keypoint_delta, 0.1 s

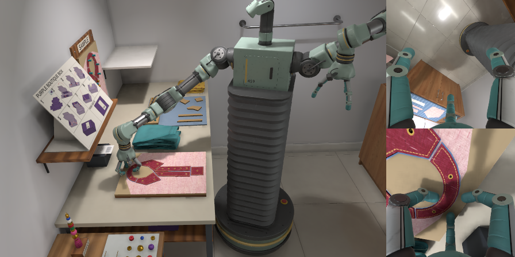R -394 1045 1218, -5 100 -3, -99 -5 11, 46, tips 0 -32 132, 26 15 132, -27 15 133. L 537 592 1087, 0 100 0, -94 0 34, 142, tips 0 82 147, 71 -41 147, -71 -41 147. Base. Camera 1073, -3 55 84, 100 5 0

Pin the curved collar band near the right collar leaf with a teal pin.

R500479500495500500504500499t500501500i500500500m499500500 L500500500500500500500500500 B500500500
